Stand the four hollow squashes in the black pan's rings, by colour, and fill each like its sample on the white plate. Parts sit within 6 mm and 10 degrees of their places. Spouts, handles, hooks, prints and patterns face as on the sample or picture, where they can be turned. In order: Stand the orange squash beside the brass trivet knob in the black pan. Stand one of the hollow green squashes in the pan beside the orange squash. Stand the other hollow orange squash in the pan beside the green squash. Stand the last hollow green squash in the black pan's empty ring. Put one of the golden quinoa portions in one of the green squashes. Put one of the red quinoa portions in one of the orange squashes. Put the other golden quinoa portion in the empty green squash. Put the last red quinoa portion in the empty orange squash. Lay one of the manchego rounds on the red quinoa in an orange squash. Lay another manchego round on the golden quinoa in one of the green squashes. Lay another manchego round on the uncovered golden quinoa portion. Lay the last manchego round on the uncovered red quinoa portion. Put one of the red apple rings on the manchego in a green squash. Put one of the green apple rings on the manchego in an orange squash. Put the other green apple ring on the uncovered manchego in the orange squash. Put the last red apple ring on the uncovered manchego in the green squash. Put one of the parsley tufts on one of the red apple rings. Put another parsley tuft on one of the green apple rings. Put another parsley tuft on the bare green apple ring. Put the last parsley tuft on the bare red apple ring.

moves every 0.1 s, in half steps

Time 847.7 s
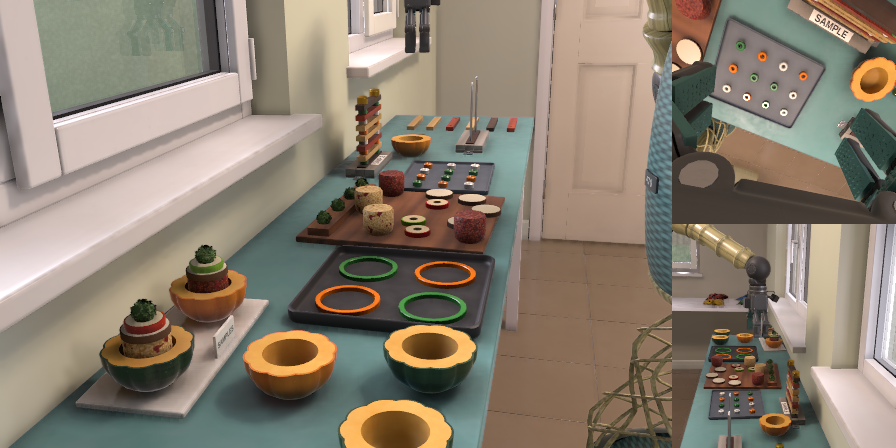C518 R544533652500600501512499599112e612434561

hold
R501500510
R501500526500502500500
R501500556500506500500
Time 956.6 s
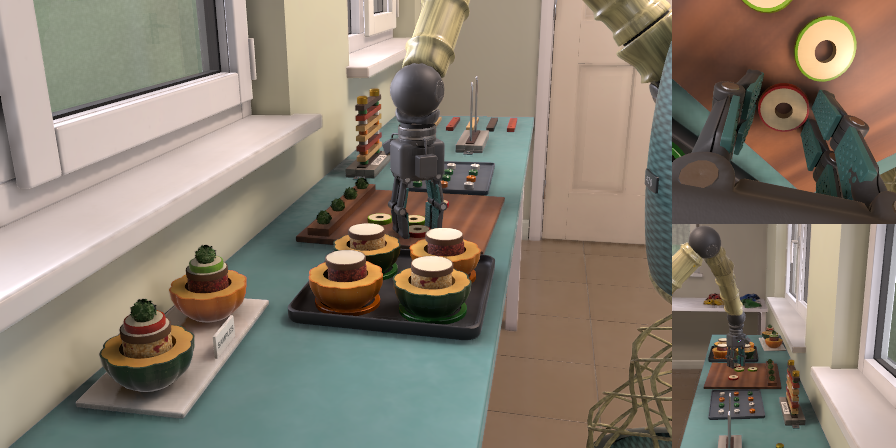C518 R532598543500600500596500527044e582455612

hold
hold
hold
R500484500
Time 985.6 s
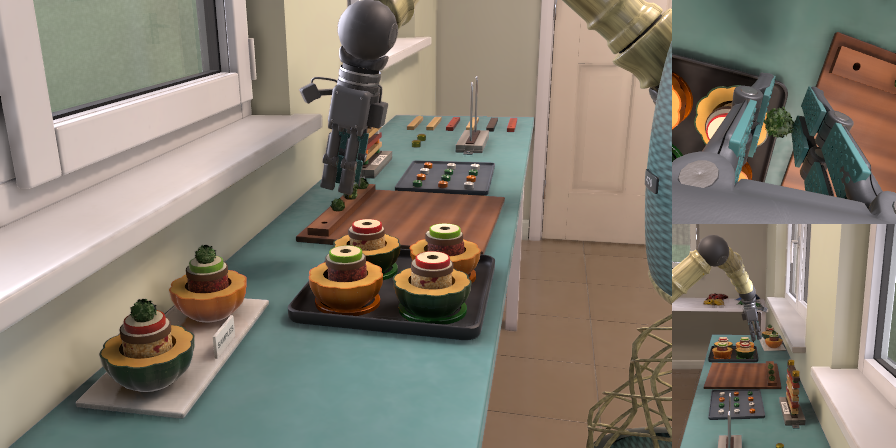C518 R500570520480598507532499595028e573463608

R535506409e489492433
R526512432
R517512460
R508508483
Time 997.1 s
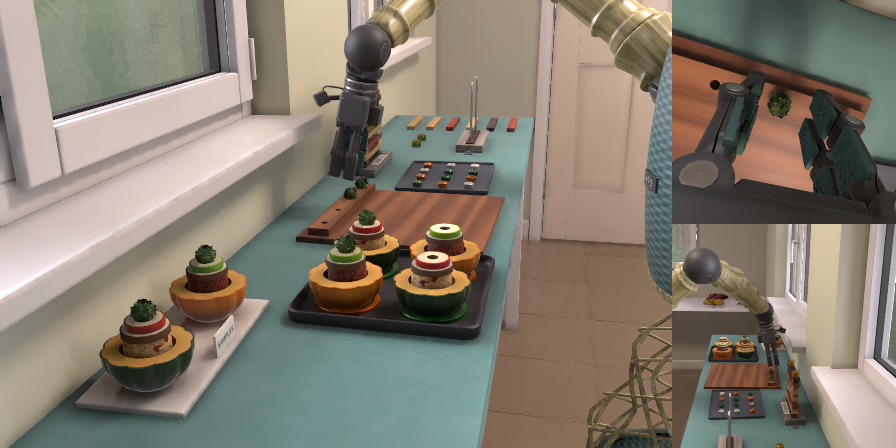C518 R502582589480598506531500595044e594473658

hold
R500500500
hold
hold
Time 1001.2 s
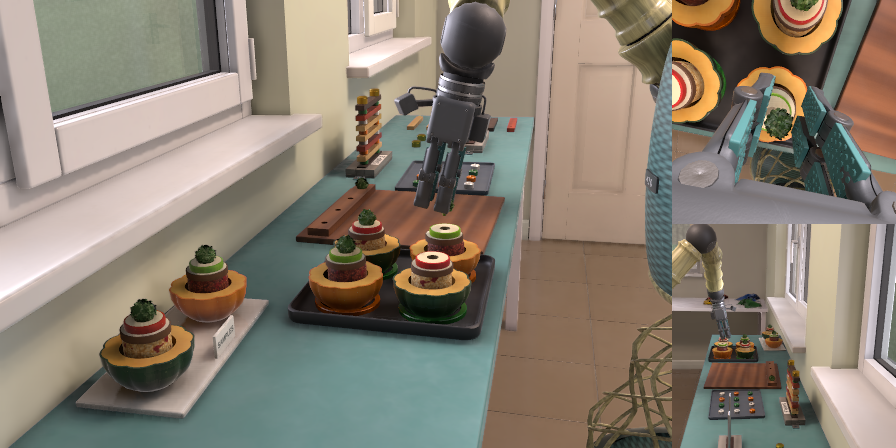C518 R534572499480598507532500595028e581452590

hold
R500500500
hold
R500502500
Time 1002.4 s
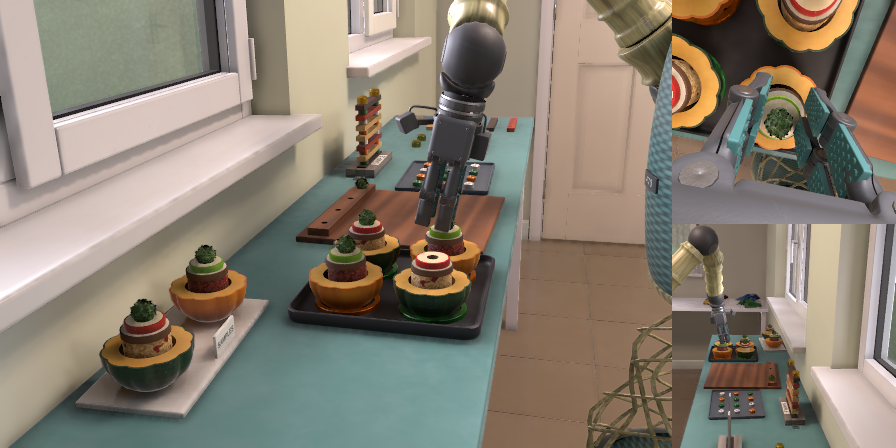C518 R534578498480598507532500595042e579454588

hold
hold
hold
R500482500
R499466506
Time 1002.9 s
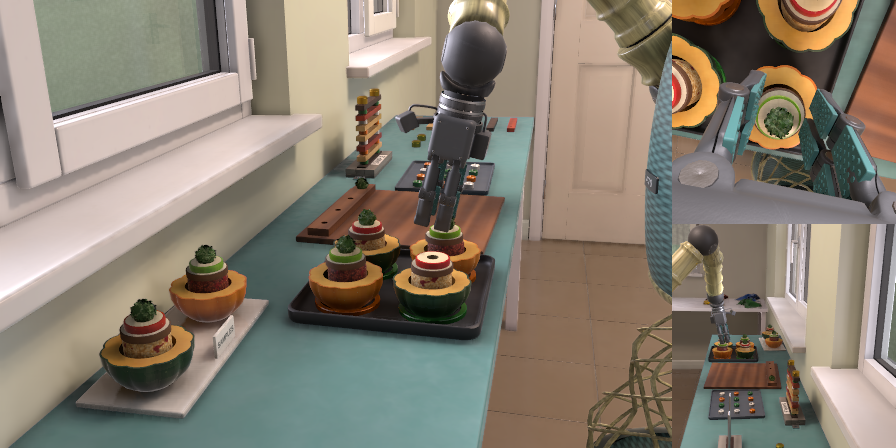C518 R534577498480598507532500595044e579453588

R493464537e514490547
R485472570e516496575
R478482594e519500588
R477490602e520504592
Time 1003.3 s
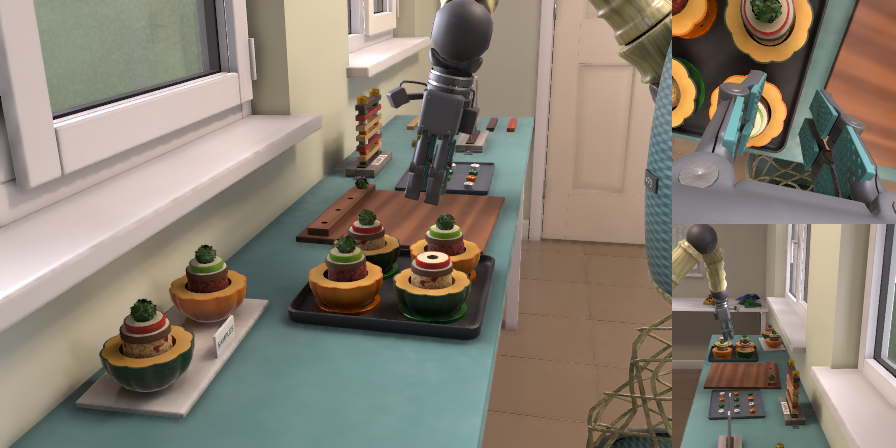C518 R531571511480598506532500595044e583452602

R477496604e520506590
R477498604e523508588
R477500602e525512584
R477498602e527514583
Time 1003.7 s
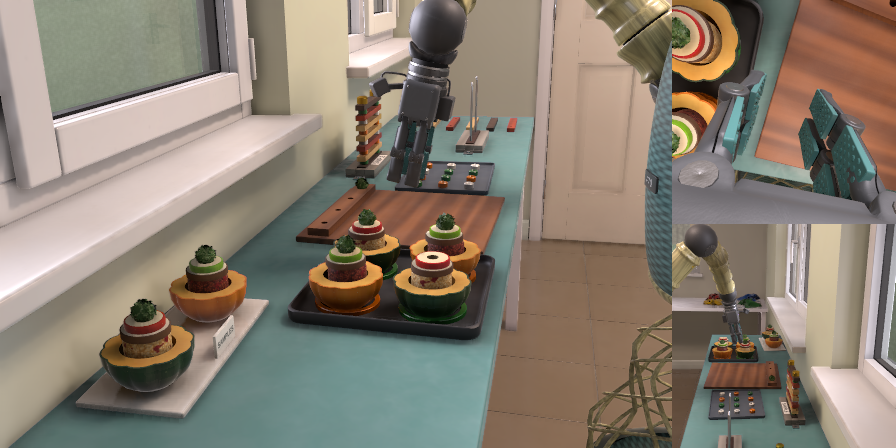C518 R526570533480598506531501595044e588454622

R477500604e529516583
R477500604e530518581
R477500604e530522579
R477500602e532522575
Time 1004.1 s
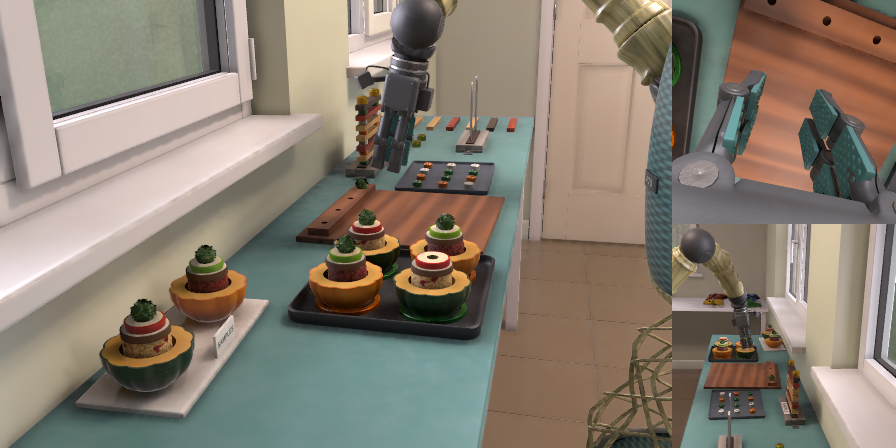C518 R521570553480598506531501595044e594459640

R477500602e533524570
R477500602e535526568
R477504602e535528566
R477508602e532530562
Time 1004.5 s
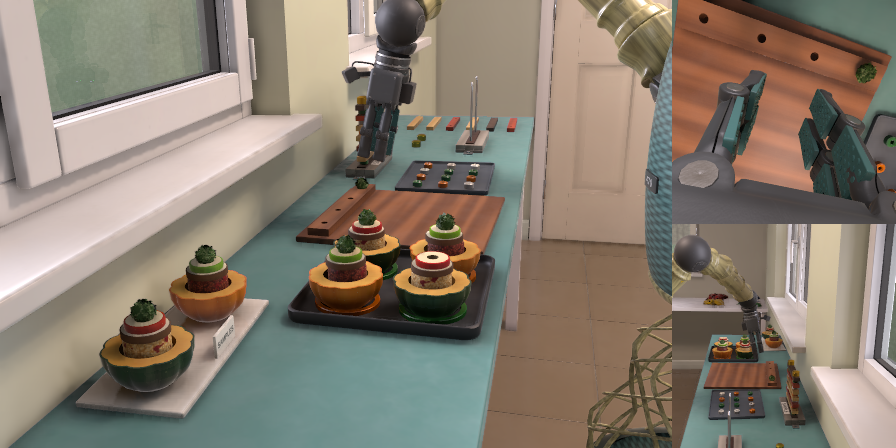C518 R516570576480598506531501595044e602465656

R477512602e530532559
R476518600e527536555
R479534591e518538548
R480544579
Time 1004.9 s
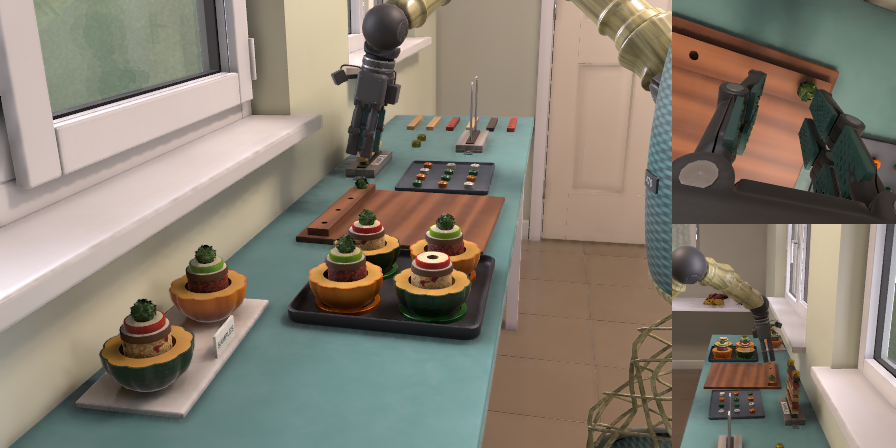C518 R511575600480598506531500595044e608473668

R486544550
R495538523
R501520504
hold
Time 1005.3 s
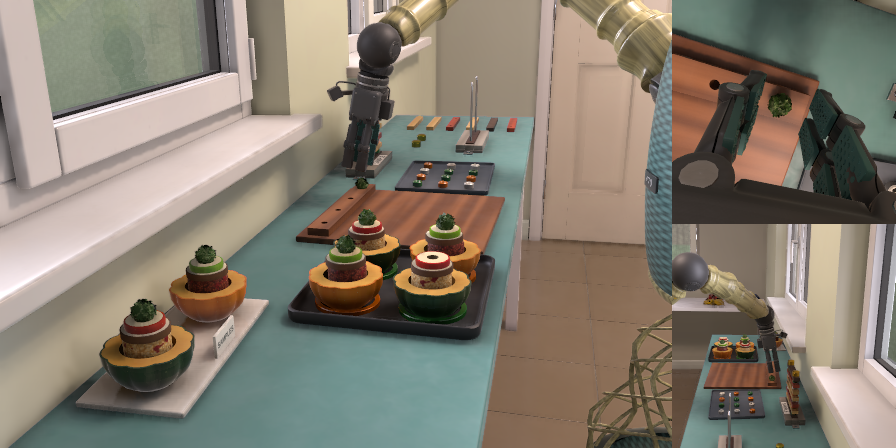C518 R509583608480598506531500595044e607477671

R500500498
hold
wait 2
R502498498
hold
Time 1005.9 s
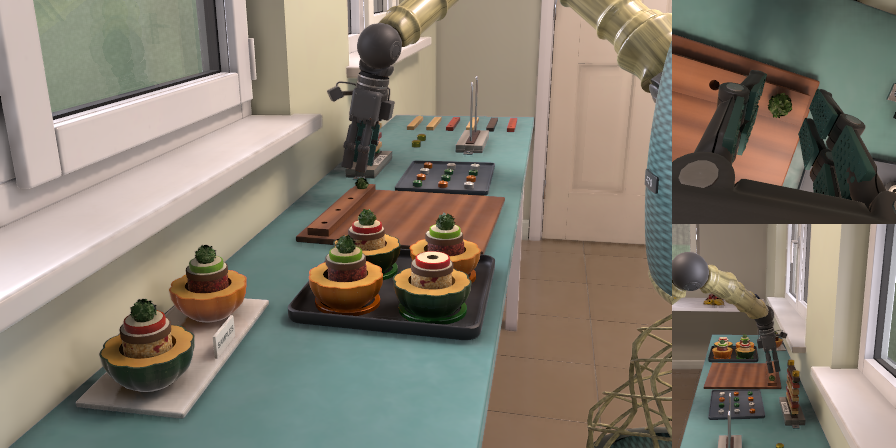C518 R509583608480598507532500595044e607477671

hold
hold
R498508500
R496520501e491514505
R492536503
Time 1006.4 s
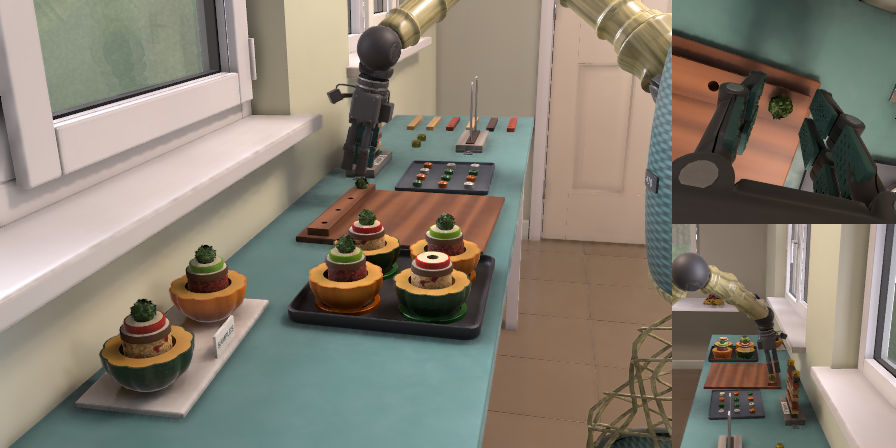C518 R509585608480598507532500595044e606478671

R490544503
R494534501
R496518501
hold
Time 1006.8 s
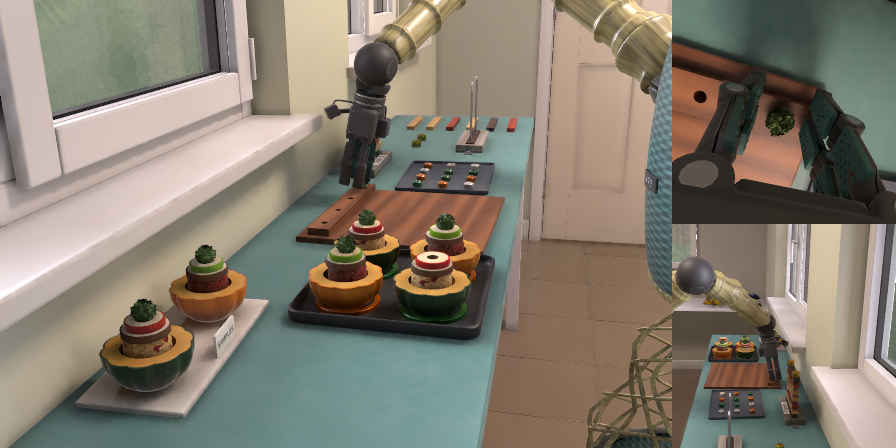C518 R507592608480598507531500595044e602480671

R500502500
R500500498500500500483
hold
hold
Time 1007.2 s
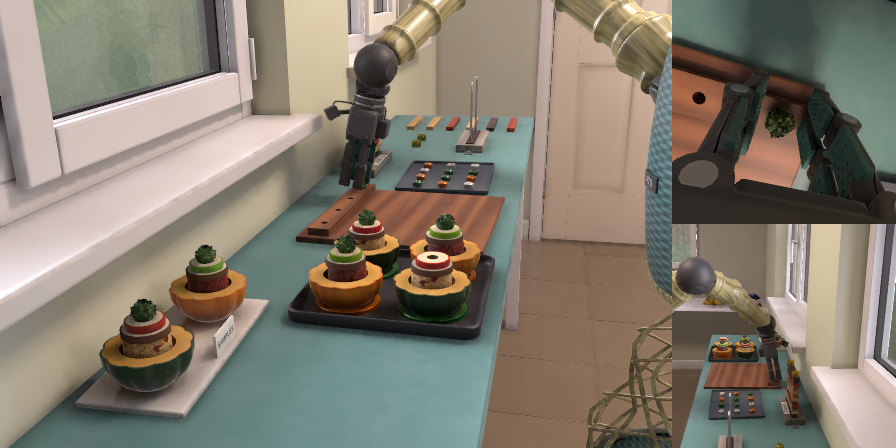C518 R507593608480598507531500595030e602480670

hold
hold
hold
R500480500
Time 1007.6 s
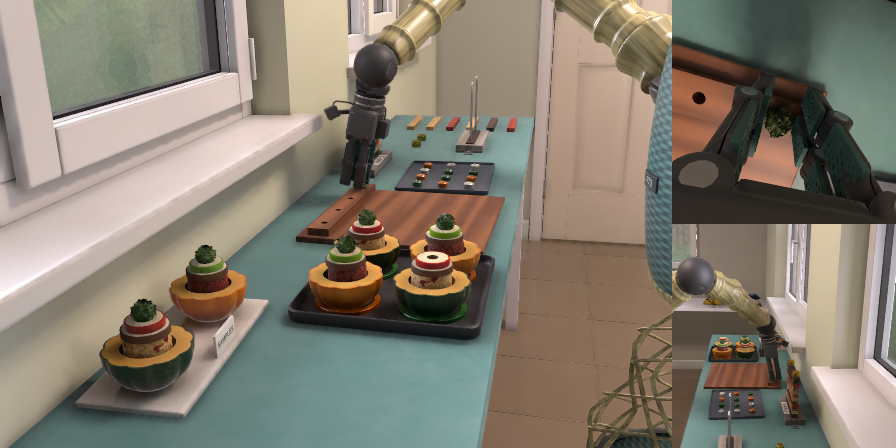C518 R507592608480598507531500595028e602480670

R501460496e517490504
R503434479e520480497
R507420459e514466482
R509426430e499458464
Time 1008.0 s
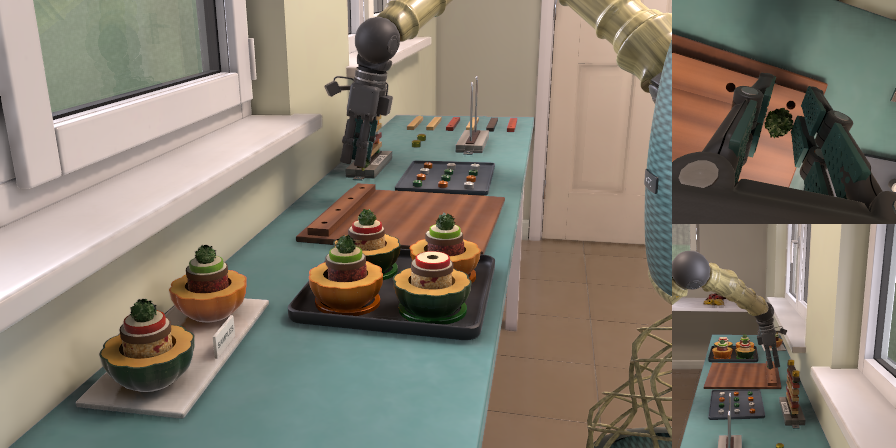C518 R508578602480598506532500595028e606476669

R512444408e483456450
R513466398e472460441
R515478393e468464436
R514488389e463468432
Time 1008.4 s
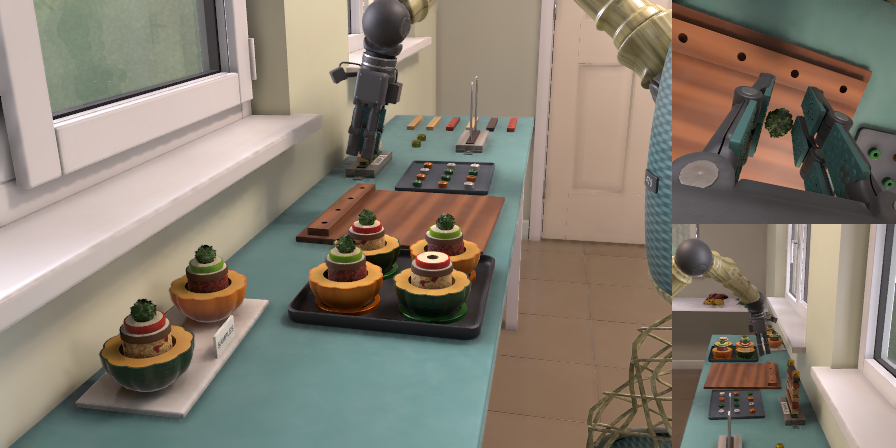C518 R511571580480598507532500595028e601467657

R514492389e461472430
R514496389e462474426
R516500389e462478424
R514500391e464480424
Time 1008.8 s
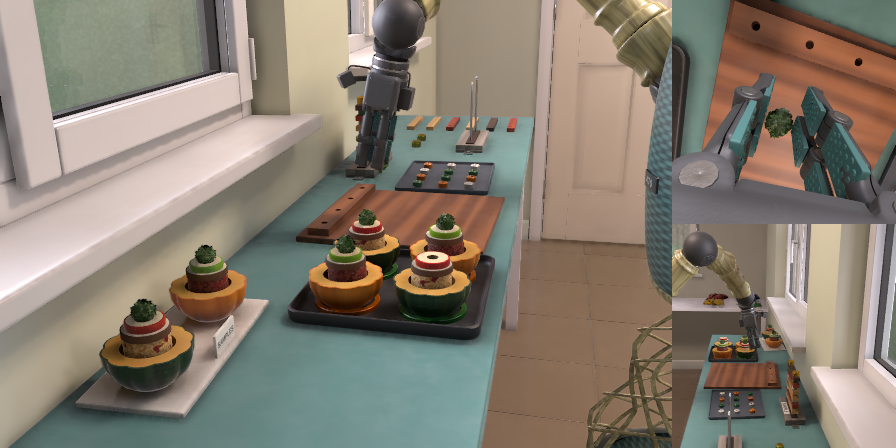C518 R514570556480598507532500595028e592461640

R514500391e464482420
R514500389e465484418
R516500389e469486417
R516500391e471490417
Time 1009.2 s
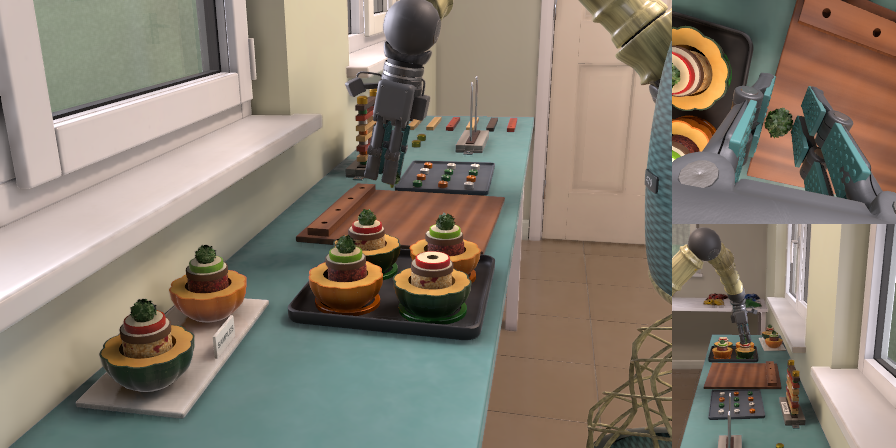C518 R517570532480598507532500595028e584457621

R514498391e473492417
R514498391e477494414
R514500389e479496412
R514500391e481500414
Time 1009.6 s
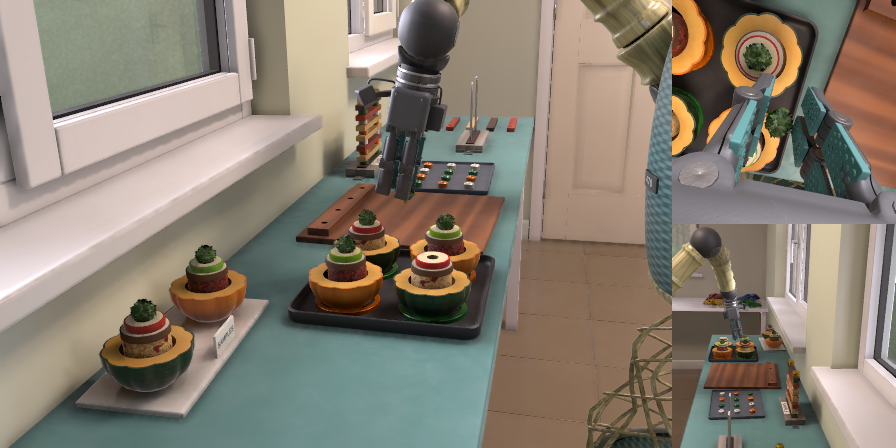C518 R521570508480598507532500595028e579455601

R514500391e481502412
R514502391e483506411
R516502391e487510413
R515504395e489512413
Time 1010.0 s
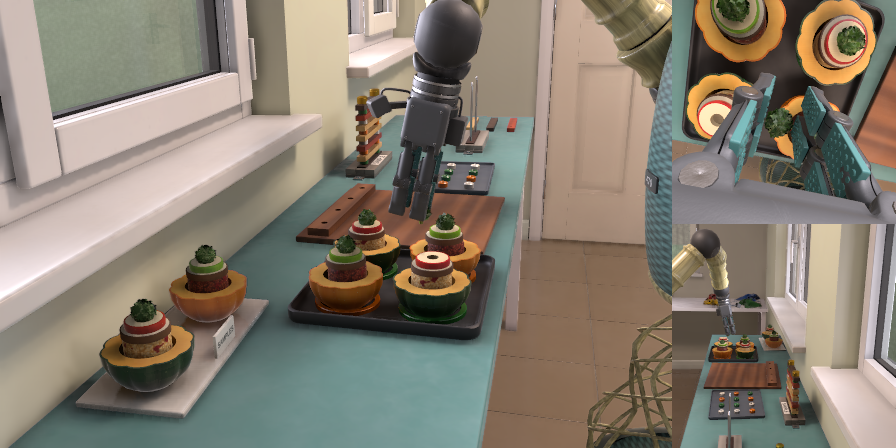C518 R524571484480598507532499595028e575457581

R513506399e491514416
R510510422e492514435
R508510451
R503506479
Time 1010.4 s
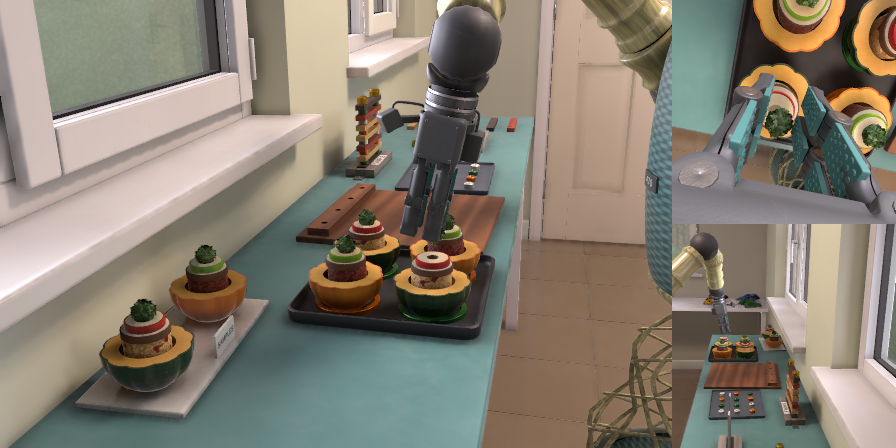C518 R526572470480598507532499595028e574459566

hold
hold
hold
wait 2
R498500502
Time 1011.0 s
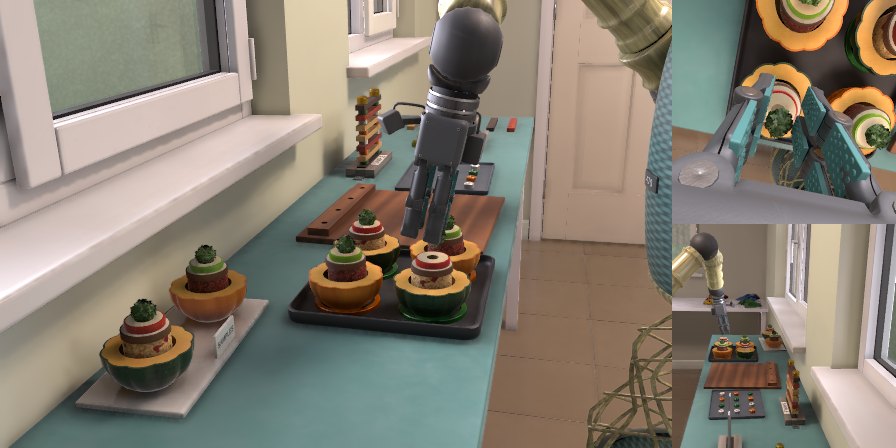C518 R526573469480598507532500595028e574460566

hold
hold
hold
R500510498
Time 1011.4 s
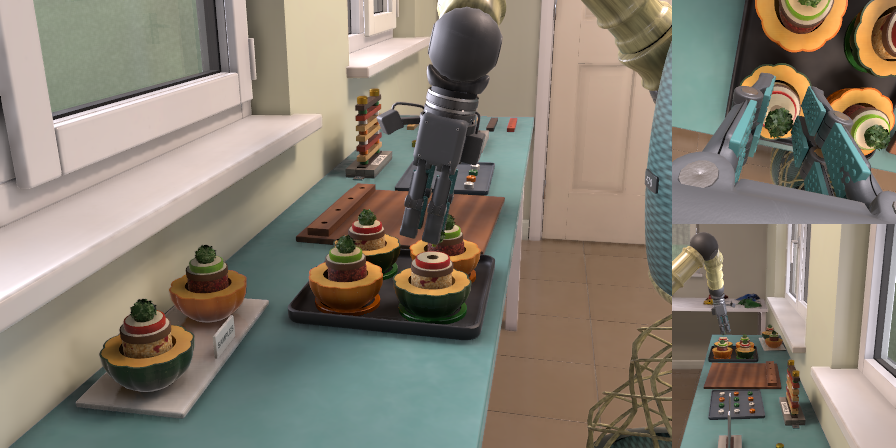C518 R526573469480598506532500595028e574460566

R498520496
R498524496
R500520498
R502512500
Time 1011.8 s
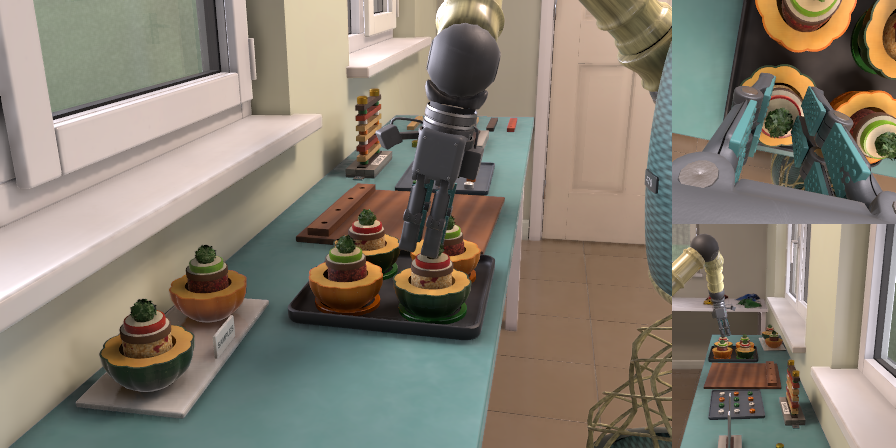C518 R525578469480598507532500595028e573461564

R500508500500500500516
hold
hold
hold
hold
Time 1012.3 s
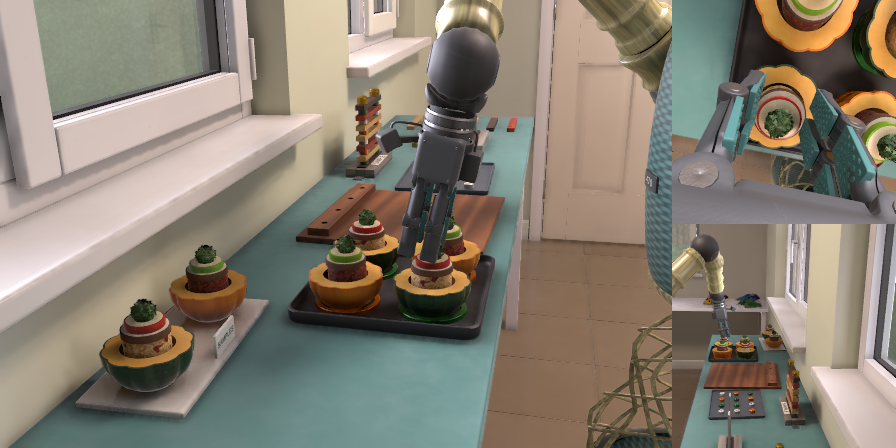C518 R525578469480598507532500595044e572461563

hold
R500480500e502496512
R502456500e508488517
R504426501e519476524
R510406499500500500540e527468525
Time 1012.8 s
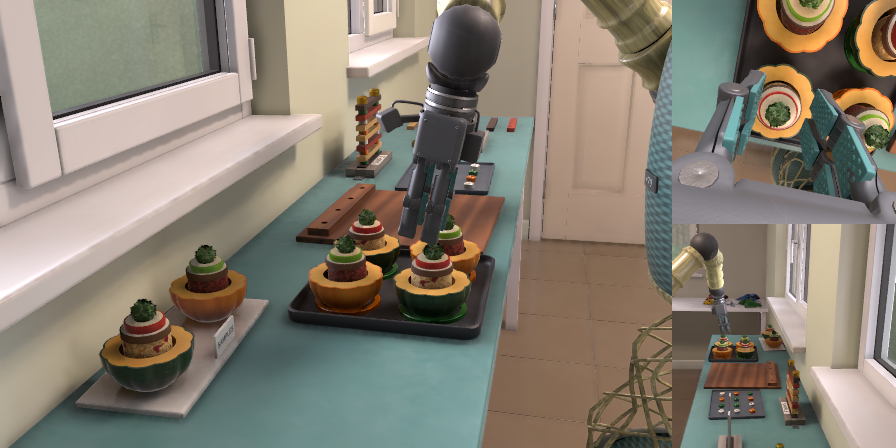C518 R526569469480598506531500595044e574459567

R529404492500500500540e535464518
R549422486500500500540e537466507
R552458483500500500540e530474498
R543488486e519484492
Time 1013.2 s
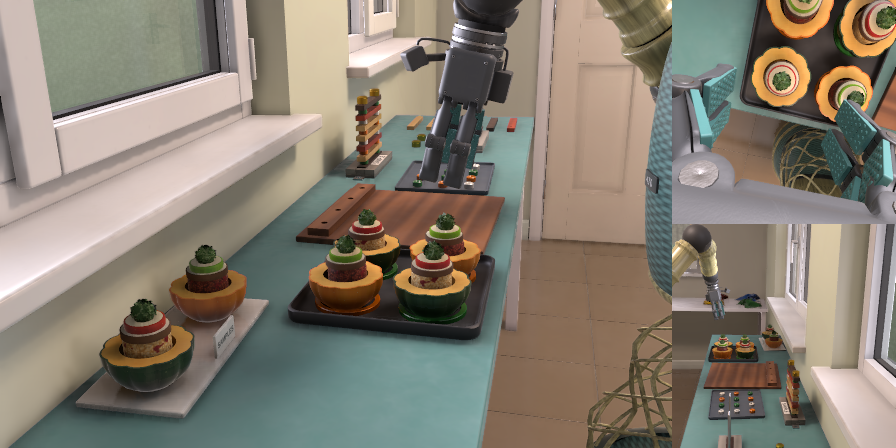C518 R534553467480598506531501595097e582452569

R525500493e509494493
hold
R500500500
hold
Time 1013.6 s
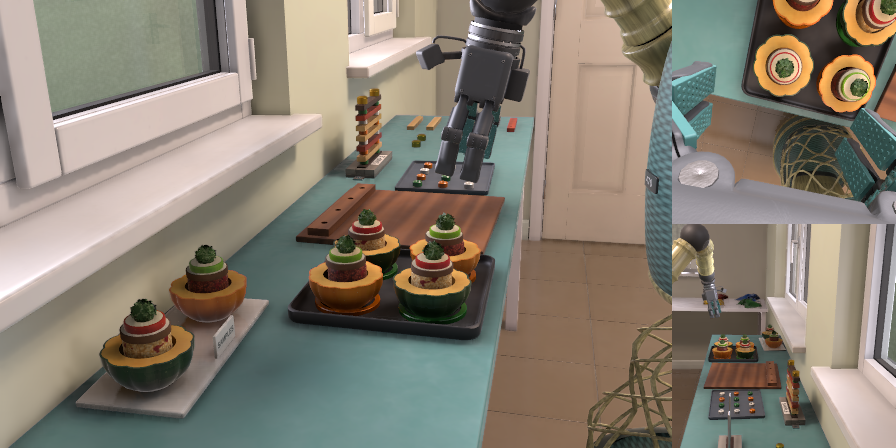C518 R537553466480598506532500595112e583451568

hold
hold
hold
hold
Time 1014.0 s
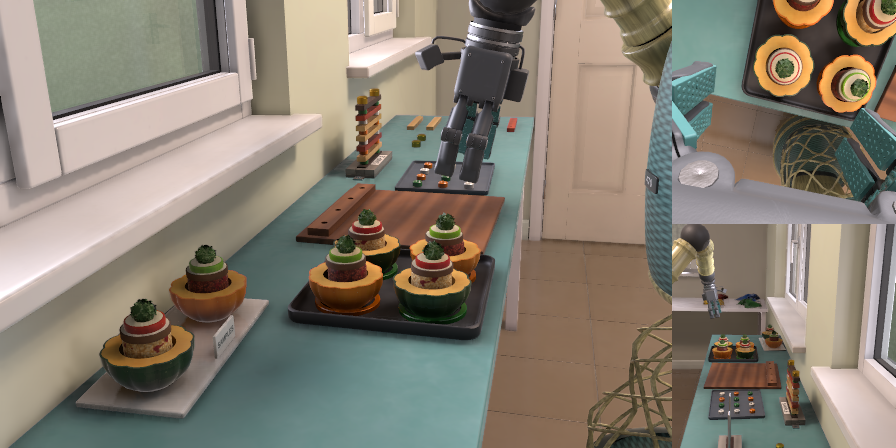C518 R537553466480598506532500595112e583451568

hold
hold
hold
hold
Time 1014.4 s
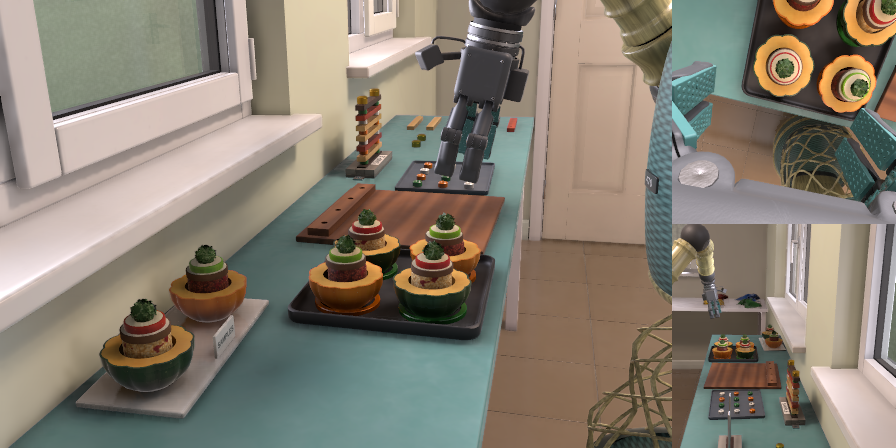C518 R537553466480598506532500595112e583451568

done
